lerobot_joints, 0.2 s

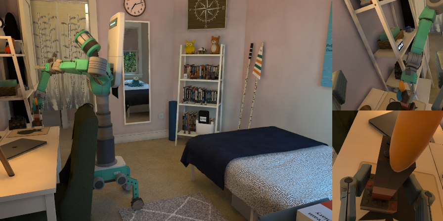R joints 105 18 39 98 58 -22 33, 505 17 435, 7 87 -49, 100 -8 1, 50. L joints 147 74 46 139 -11 -3 113, 410 172 779, 47 -88 -7, -88 -47 -7, 116. Torso joints 323. Base. Camera 304 2173 867, -36 -91 -21, -93 37 0
{"right_j1.pos": 104.9, "right_j2.pos": 17.8, "right_j3.pos": 39.5, "right_j4.pos": 97.5, "right_j5.pos": 58.0, "right_j6.pos": -21.7, "right_j7.pos": 33.2, "right_grip.pos": 43, "left_j1.pos": 146.9, "left_j2.pos": 74.2, "left_j3.pos": 45.6, "left_j4.pos": 139.4, "left_j5.pos": -10.7, "left_j6.pos": -2.9, "left_j7.pos": 113.5, "left_grip.pos": 100, "t1.pos": 322.6, "forward.pos": 0.0, "left.pos": 0.0, "turn_left.pos": 0.0}

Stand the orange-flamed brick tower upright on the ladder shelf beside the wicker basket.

{"right_j1.pos": 105.3, "right_j2.pos": 17.8, "right_j3.pos": 39.3, "right_j4.pos": 97.8, "right_j5.pos": 58.0, "right_j6.pos": -21.9, "right_j7.pos": 33.5, "right_grip.pos": 35, "left_j1.pos": 147.0, "left_j2.pos": 74.2, "left_j3.pos": 45.5, "left_j4.pos": 139.4, "left_j5.pos": -10.7, "left_j6.pos": -2.9, "left_j7.pos": 113.5, "left_grip.pos": 100, "t1.pos": 322.6, "forward.pos": 0.0, "left.pos": 0.1, "turn_left.pos": 0.0}
